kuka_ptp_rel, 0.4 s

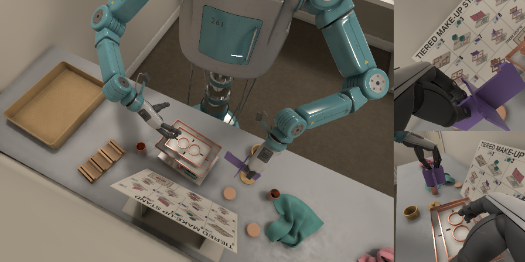R joints 41 40 -50 91 94 -62 8, 408 -104 238, -54 48 -69, 77 61 -18, 96, tips 15 -12 123, 24 106 124, 6 107 125. L joints 49 51 -65 106 39 -57 41, 492 214 220, 2 -1 -100, -96 28 -2, 0, tips 14 -40 124, 23 -52 126, 6 -54 125. Torso joints 470. Base. Camera 798 73 1009, -43 -9 -90, -31 95 6

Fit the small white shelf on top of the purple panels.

R: PTP_REL {A1 7.59, A2 -4.13, A3 -8.19, A4 4.05, A5 -18.95, A6 -4.82, A7 23.37}
L: PTP_REL {A1 0.09, A2 -0.04, A3 -0.03, A4 -0.07, A5 0.09, A6 -0.04, A7 -0.21}
